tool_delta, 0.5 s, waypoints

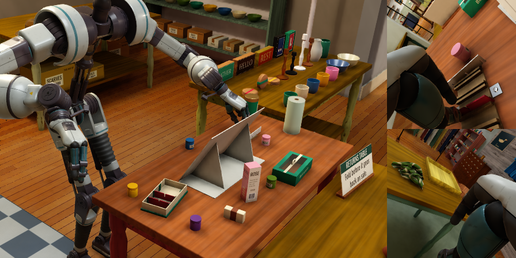R -301 785 1241, 9 94 -33, 49 -33 -81, 30, tips 21 23 153, 22 93 155, 8 54 93. L 278 979 2092, 26 94 23, -88 13 46, 0, tips 21 -44 153, 25 -72 154, 8 -54 93. Base. Camera 1039, 3 44 90, 100 -6 0

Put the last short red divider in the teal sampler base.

R500500500500500500501t500499500i500500500m500500500 L509503522500500500501t500499500i500500500m500500500 B500500500
